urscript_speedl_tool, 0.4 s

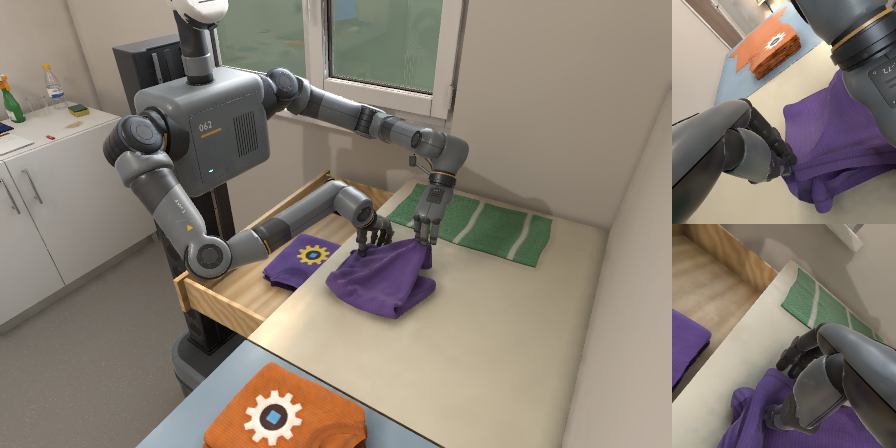R 83 752 973, -1 100 1, 60 0 80, 44, tips 16 16 124, 26 76 125, 6 76 124, -15 77 121. L 205 656 881, 0 100 1, 43 0 90, 0, tips 12 -44 124, 24 -48 124, 6 -54 126, -13 -48 121. Base. Camera 911, -1 57 82, 100 2 0

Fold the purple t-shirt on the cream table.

speedl(in_tool([-0.001, -0.009, 0.001, 0.00, 0.00, 0.00]), a=5) # right
rq_move(176) # right
set_thumb([-0.001, 0.013, -0.001]) # right
set_index([-0.002, -0.020, 0.000]) # right
set_middle([0.000, -0.013, -0.001]) # right
set_ring([0.004, -0.017, 0.000]) # right
speedl(in_tool([0.000, 0.000, 0.000, 0.00, 0.00, 0.00]), a=5) # left
rq_move(254) # left
set_thumb([0.000, 0.000, 0.000]) # left
set_index([0.000, 0.000, 0.000]) # left
set_middle([0.000, 0.000, 0.000]) # left
set_ring([0.000, 0.000, 0.000]) # left
set_base([0.000, 0.000, 0.000])
